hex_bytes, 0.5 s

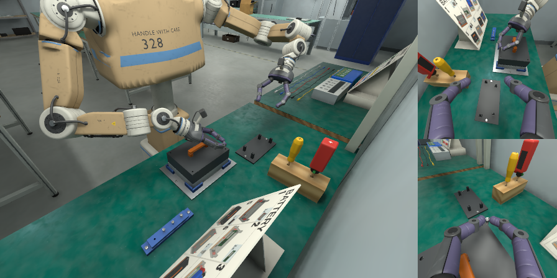R 56 438 525, 85 50 15, 17 0 -98, 6, tips 0 -11 146, 0 11 146. L 236 336 650, -45 64 -62, -82 0 58, 62, tips 0 40 146, 0 -39 146. Base. Camera 578, 1 63 78, 100 -2 0

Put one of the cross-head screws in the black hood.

75C7858EA800800800FFF800800800800800800801800801800800800813800800800800800800800800800
